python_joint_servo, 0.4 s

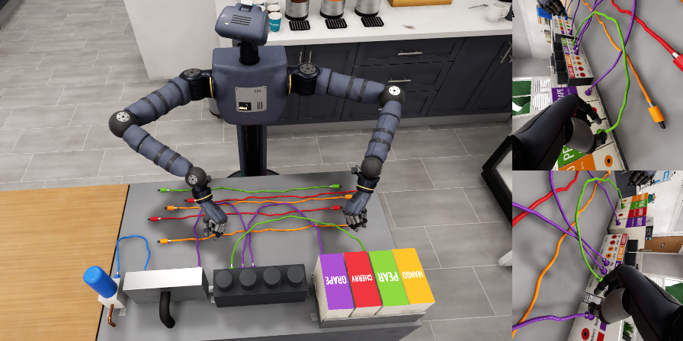R joints 99 45 -116 107 47 -37 2, 610 -167 974, 56 -32 -76, 34 93 -14, 7, tips 15 31 124, 15 62 125, 6 44 74, -10 40 66, -21 39 59. L joints 88 71 -102 100 80 -31 -51, 604 368 972, 56 33 -76, -36 92 14, 7, tips 15 -32 124, 16 -62 126, 6 -44 74, -10 -40 66, -21 -39 60. Torso joints 724. Base. Camera 1167 -15 2052, -62 2 -79, 5 100 -2
right.servo_j([1.735, 0.788, -2.029, 1.865, 0.826, -0.649, 0.033])
right.gripper.move(0.007)
right.move_thumb(0.015, 0.031, 0.124)
right.move_index(0.015, 0.062, 0.125)
right.move_middle(0.006, 0.044, 0.074)
right.move_ring(-0.010, 0.040, 0.066)
right.move_little(-0.021, 0.039, 0.059)
left.servo_j([1.541, 1.239, -1.775, 1.738, 1.392, -0.543, -0.898])
left.gripper.move(0.007)
left.move_thumb(0.015, -0.032, 0.124)
left.move_index(0.016, -0.062, 0.126)
left.move_middle(0.006, -0.044, 0.074)
left.move_ring(-0.010, -0.040, 0.066)
left.move_little(-0.021, -0.039, 0.060)
torso.move(0.724)
base.move(0.000, 0.000, 0.000)

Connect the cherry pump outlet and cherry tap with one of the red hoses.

right.servo_j([1.665, 0.951, -1.960, 2.091, 0.568, -0.952, 0.369])
right.move_ring(-0.010, 0.040, 0.065)
right.move_little(-0.021, 0.040, 0.059)
left.servo_j([1.464, 1.306, -1.719, 2.035, 0.735, -0.743, -0.066])
left.move_thumb(0.015, -0.031, 0.124)
left.move_middle(0.006, -0.044, 0.073)
